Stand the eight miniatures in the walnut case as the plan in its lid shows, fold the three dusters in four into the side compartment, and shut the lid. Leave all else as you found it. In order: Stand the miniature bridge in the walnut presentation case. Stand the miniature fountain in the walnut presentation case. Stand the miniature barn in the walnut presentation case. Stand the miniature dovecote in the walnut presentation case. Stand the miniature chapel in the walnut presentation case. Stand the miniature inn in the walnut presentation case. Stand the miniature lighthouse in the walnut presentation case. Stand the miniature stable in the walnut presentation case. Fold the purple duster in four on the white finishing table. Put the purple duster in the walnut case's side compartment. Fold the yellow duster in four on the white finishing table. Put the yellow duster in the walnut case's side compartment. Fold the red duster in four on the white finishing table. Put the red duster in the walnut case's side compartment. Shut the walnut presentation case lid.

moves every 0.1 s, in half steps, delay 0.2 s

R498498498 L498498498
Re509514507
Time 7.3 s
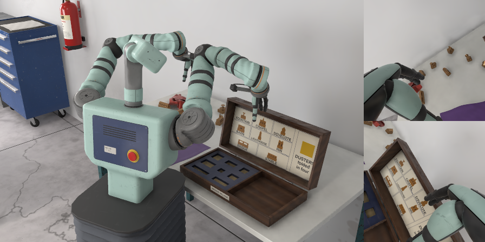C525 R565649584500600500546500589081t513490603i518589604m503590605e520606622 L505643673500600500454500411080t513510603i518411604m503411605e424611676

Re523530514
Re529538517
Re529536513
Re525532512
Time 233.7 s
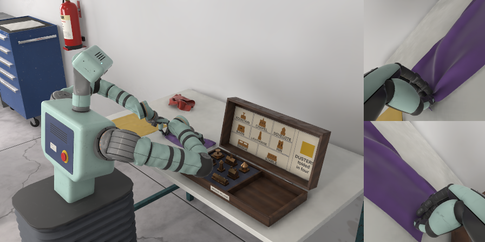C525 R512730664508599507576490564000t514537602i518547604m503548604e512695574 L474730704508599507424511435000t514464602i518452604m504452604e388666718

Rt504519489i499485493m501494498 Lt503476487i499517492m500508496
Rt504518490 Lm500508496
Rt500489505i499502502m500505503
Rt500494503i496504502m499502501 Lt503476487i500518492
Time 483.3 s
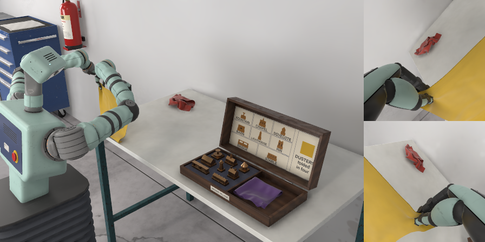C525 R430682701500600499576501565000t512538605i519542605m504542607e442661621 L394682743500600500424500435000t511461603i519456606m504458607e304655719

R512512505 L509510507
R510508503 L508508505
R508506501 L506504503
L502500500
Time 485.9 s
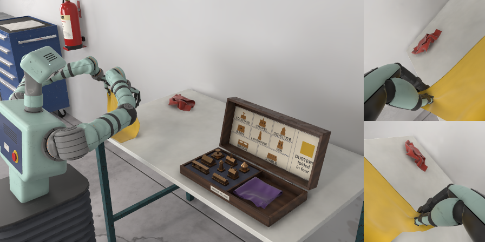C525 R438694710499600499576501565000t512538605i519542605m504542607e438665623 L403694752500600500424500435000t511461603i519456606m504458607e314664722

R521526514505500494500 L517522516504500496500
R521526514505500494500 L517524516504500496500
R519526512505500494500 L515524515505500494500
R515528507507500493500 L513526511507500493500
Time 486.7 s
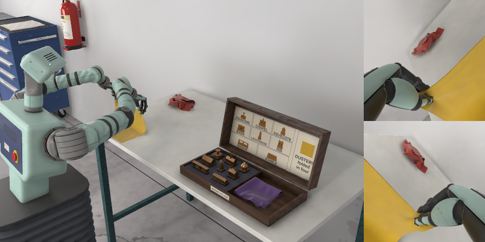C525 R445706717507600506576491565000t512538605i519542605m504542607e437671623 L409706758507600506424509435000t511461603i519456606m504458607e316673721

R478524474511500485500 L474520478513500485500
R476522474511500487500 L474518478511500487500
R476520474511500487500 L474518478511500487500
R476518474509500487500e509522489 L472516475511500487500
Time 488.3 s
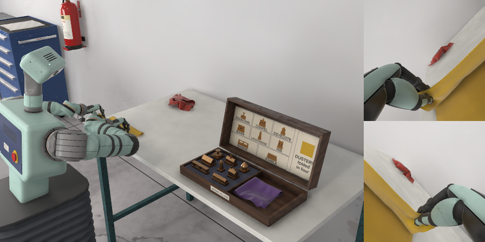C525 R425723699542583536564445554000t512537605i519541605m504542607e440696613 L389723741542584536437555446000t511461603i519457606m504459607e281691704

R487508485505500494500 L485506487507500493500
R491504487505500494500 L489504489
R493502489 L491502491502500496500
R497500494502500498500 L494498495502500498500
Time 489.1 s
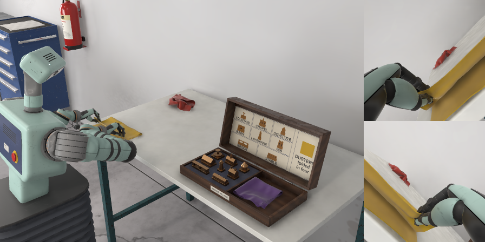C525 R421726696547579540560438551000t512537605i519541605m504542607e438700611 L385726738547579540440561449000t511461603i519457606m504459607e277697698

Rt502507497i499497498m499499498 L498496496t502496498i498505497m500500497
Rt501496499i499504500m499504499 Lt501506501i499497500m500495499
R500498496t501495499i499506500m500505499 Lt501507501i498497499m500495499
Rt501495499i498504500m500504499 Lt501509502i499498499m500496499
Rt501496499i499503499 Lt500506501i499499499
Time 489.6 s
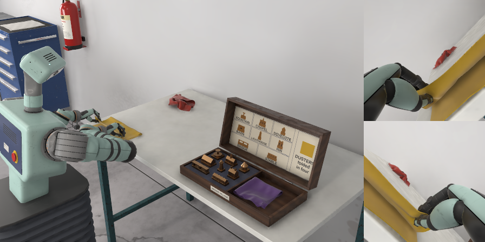C525 R421726696547579540560438551000t512534605i518546605m503545606e438700611 L384726738547579540440561449000t513465604i518453606m504454606e277697698

Rt500499500i500501500 Lt500502500i499499500
Rt500497500i500503500m500503500 Lt500503500i500497501m500497501
R496496496m500503500 L498496496i500497501m500497501
Rt500496500i500503500m500504500 L497496494i500497500
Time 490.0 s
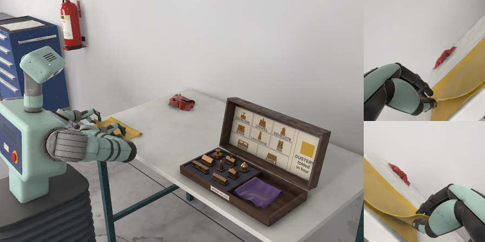C525 R421726696547579540560438551005t513531604i518548605m503548605e438701611 L384726738547579540440561449005t513470605i517452605m503452605e277697698

R497496494t500494500i500505500m500505500 Lt500505500i500494500m500494500
Rt500497500i500503500m500503500 L498494496t500502500i500498500m500498500
R498494496t500494500i500507500m500506500 L498494496t500506500i500494500m500494500
R498494496t500497500i500503500m500503500 L496494496t500502500i500499500m500499500
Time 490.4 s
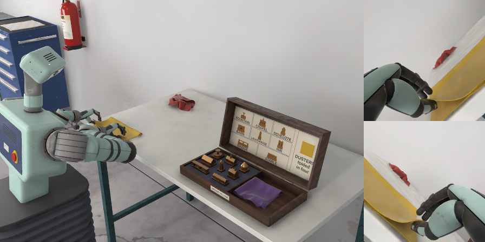C525 R420726695547579540560438551015t513526604i517553605m503553605e437701611 L384725737547579540440561449014t513474605i517447606m503447605e276697697

R497494494t500494500i500506500m500506500 L494494495t500507500i500494500m500494500
R493494491 L493494493i500495500
R489494489 L489492489
R487494487e496502500 L487492485
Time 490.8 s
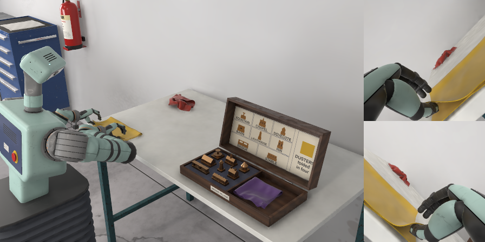C525 R419725694547579540560438551026t513521604i517558605m503559605e437702611 L383725737547579540440561449024t512479605i517442606m503442605e275696697

R491494489 L491494489
hold
hold
hold
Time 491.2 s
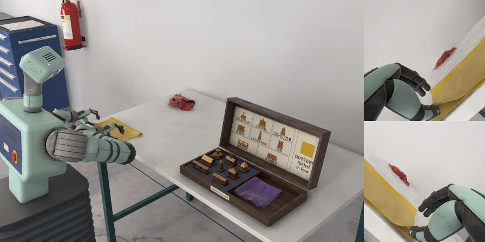C525 R417725693547579540560438551028t513519604i517560605m503560605e437702610 L381724735547579540440561449028t512481605i517440606m503441606e273695696

hold
hold
R495494493500500502500 L495494491
R489492489498500502500 L489492487500500502500
R481486484496498504500 L483488482498502504500e488470505
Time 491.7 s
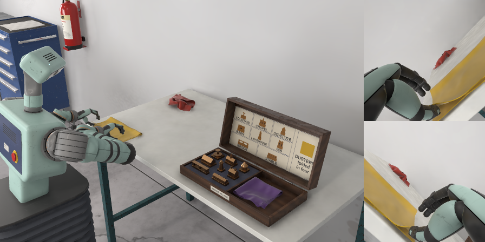C525 R417724693547579540560438551028t513519604i517560605m503560605e437703610 L381724735547579540440561449028t512481605i517440606m503441606e273695695

R480482482493496505500t500501500i500499500m500499500 L484482480495504508500t500499500i500501500
R489478491491490509500t500505500i500498500m500498500 L497474488493510511500
R502472500489482511500t500501500i500499500e534464501 L510468499491518515500t500498500m500501500
R511470507487478513500t500504500i500497500e546448500 L520466506488524517500i500501500
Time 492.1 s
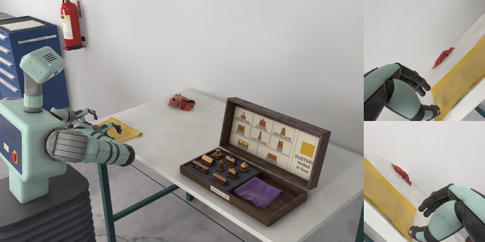C525 R413722690543582538561443555027t513519604i517559605m503559605e437704610 L378722731544582537436557448027t512481605i517441606m503441606e271685698

R513470509485476513500t501510498i500493499m500496499 L525468508488524517500i500501500
R517478516487474511500t500501500i500499500m500499500 L533476511490526517500t500499500i500501500m500501500
R520488524489472509500t500506499i500497499m500497499 L539486518493528515500i500501500
R525494530489470507500t499495502i500503501m500501501 L544492522495530512500t500499500i500501500m500501500
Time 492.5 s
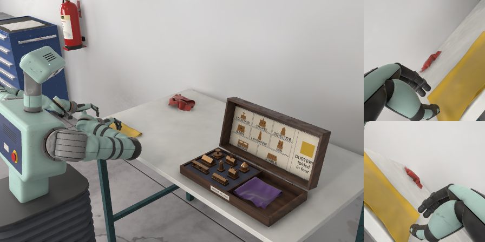C525 R415717692529589535555455570017t513526603i517554605m503556605e447693609 L383716733538590522422544457025t513479605i517442605m503442605e279662708

R525498532491468505500t500497501 L548498522495530510500i500501500
R525500530494470503500t500496501i500502501m500501501 L548500520497528510500t500499500i500501500m500501500
R526500528494472503500i500499500m500499500e520462496 L547498518499528508500t500499500i500501500m500502500
R524502528494472503500i500499500e516464497 L547500518499528508500m500501500
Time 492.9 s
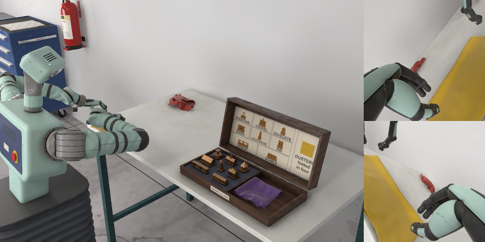C525 R420717699517593533539463584020t513524605i517557605m503557605e453683608 L393716738534594511410535474023t513478605i517443605m503443605e291657714

R524504528494472503500 L549502516499528510500t500499500m500501500
R522508524494474503500 L543510512497526508500
R516516520496478504500 L534516507498524504500
R511520513500482502500 L524520504500518502500
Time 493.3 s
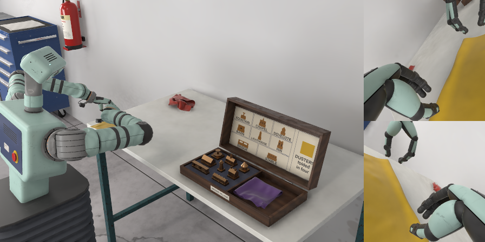C525 R425718706508595531521468592020t513523605i517556605m503556605e456677607 L403718742528596503404529493021t513478605i517444605m503444605e303662719

R509518507502486500500 L516520503502514502500
R506514503500490500500 L510516501502510502500
R504510500500492500500 L508512499500506500500
R502504498 L504506498500504500500
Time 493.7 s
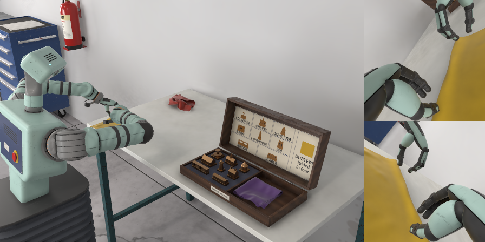C525 R427723709503595530510469595020t513523605i517556605m503556605e456677607 L408723744526596499404526505020t513477605i517444605m503444605e309670721

R500500498
hold
hold
R498500496 L498500496
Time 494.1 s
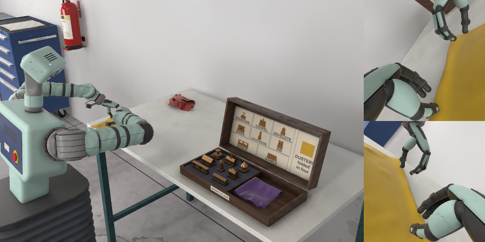C525 R428724710503595530507469595020t513523605i517556605m503556605e456677607 L409724744526596498404526508020t513477605i517444605m503444605e310671721

R498506498 L498504496
R498510498 L496508496
R498512498 L496512498
R498512498 L496512496
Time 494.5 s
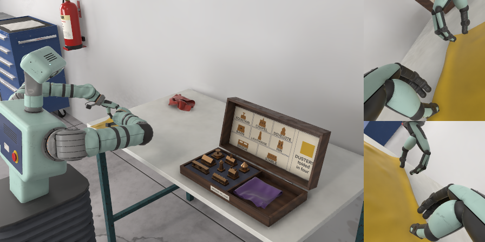C525 R428726710503595530507469595020t513523605i517556605m503556605e455679607 L408726744526597498404526508020t513477605i517444605m503444605e309672720

R498510498 L496510496
R498508498 L496506496
R498504498 L496504496
R500502498
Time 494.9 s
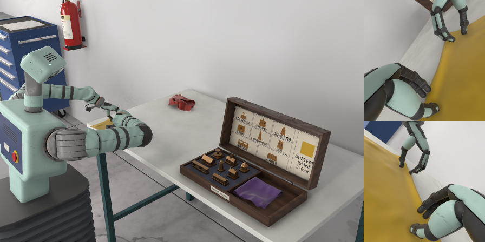C525 R427729710503595531507469595020t513523605i517556605m503556605e455681607 L407729744526596498404526508020t512476604i517444605m503444605e309673720

L500502498
Lt501503501
Rt500498500
Lt502504501
L504502500
Rt500497501 L508502503
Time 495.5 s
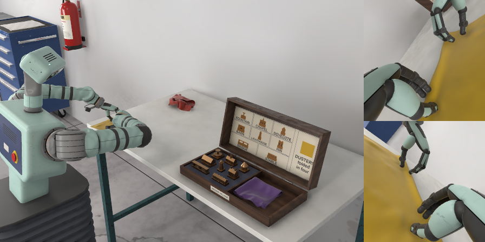C525 R427729710503595530507469595019t512524604i517556605m503556605e454681608 L407729744526597498404526508018t512475604i517444605m503444605e309674720

R500502498502502500500 L514502503500502500500t501504501
L518502506500504500500t500504500
R498502498500502500500t501496501 L523502510500506500500
R498502500500504500500 L527502512500508500500
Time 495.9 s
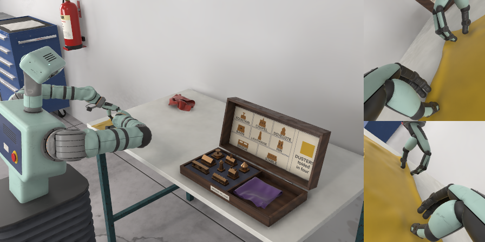C525 R427729710503595531508469595019t512525604i517556605m503556605e454681607 L410729745526597498404526509020t514477605i517444605m503444605e312675721

R496500500t501495501 L533502511500508500500
R494500495502504500500t501495501 L535502511500510500500t498503501
R492502495502506500500t501494501 L537502509502510500500
R493502493500506500500 L540502506502510500500
